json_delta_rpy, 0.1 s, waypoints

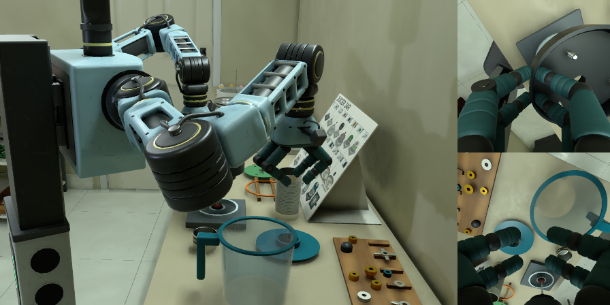R 290 -391 216, 0 0 -100, -98 18 0, 24, tips 19 -20 109, 19 20 109, -19 20 109, -19 -20 109. L 290 -1 156, 3 -3 -100, 52 -85 4, 0, tips 18 7 130, 19 -8 130, -19 -8 130, -19 7 130. Base. Camera -199 -992 521, 48 82 -31, 87 -50 2

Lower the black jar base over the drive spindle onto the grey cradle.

{"right": {"position": {"x": -0.1, "y": 0.3, "z": -0.3}, "grip": 0.21, "thumb": {"thumb_x": 0.0, "thumb_y": 0.5, "thumb_z": 0.0}, "index": {"index_x": 0.0, "index_y": 0.8, "index_z": -0.1}, "middle": {"middle_x": 0.0, "middle_y": 0.2, "middle_z": 0.1}, "ring": {"ring_x": 0.0, "ring_y": -0.2, "ring_z": 0.1}}, "left": {"position": {"x": -0.9, "y": -4.1, "z": -9.5}, "rotation": {"roll": -0.4, "pitch": 0.0, "yaw": -0.8}, "thumb": {"thumb_x": 0.8, "thumb_y": -22.0, "thumb_z": -13.0}, "index": {"index_x": 0.0, "index_y": 33.8, "index_z": -24.3}, "middle": {"middle_x": 0.0, "middle_y": 33.8, "middle_z": -24.4}, "ring": {"ring_x": 0.0, "ring_y": -32.2, "ring_z": -23.5}}, "base": {"forward": 0.6, "left": 0.0, "turn_left": 0.0}}
